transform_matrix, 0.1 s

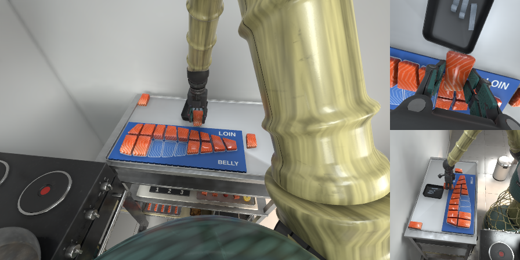R 663 -272 92, 1 -1 -100, -51 -86 0, 49. Base. Head -23 46. Camera 124 -32 617, 64 -27 -72, -39 -92 0
matrix: 0.857 -0.515 0.009 0.663 -0.515 -0.857 -0.009 -0.272 0.013 0.003 -1.000 0.092; gripper: 0.049
base: 0.000 0.000 0.000
head: -0.398 0.806

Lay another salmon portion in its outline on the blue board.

matrix: 0.853 -0.522 0.009 0.639 -0.522 -0.853 -0.009 -0.213 0.012 0.003 -1.000 0.093; gripper: 0.045
head: -0.400 0.806
